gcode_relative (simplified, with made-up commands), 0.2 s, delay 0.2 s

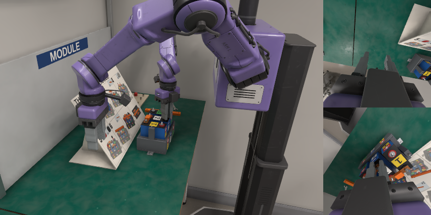R 305 -6 935, 0 0 -100, 66 75 0, 13. L 467 337 1013, 0 0 -100, -3 -100 0, 46. Base. Camera 195 943 1435, 12 -89 -44, -99 -15 3

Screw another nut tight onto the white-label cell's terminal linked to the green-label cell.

T1 G91 G1 X4.1 Y1.4 Z-0.1 A0.0 B0.0 C-23.2 S7.2
